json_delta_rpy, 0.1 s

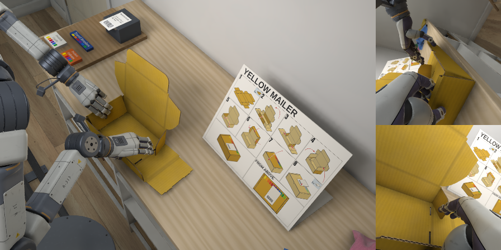R 352 -123 921, 17 11 -98, 97 -16 16, 80, tips 19 11 122, 21 104 125, 4 108 125, -12 107 122, -28 105 102. L 371 102 915, 49 -17 -85, 7 99 -15, 16, tips 15 -44 123, 24 -77 128, 4 -74 128, -13 -74 121, -18 -32 72. Base. Camera 72 -798 1907, 38 51 -77, 80 -60 0

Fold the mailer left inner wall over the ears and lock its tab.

{"right": {"grip": 0.81, "thumb": {"thumb_x": 0.2, "thumb_y": -2.6, "thumb_z": 1.9}}, "left": {"grip": 0.02}}
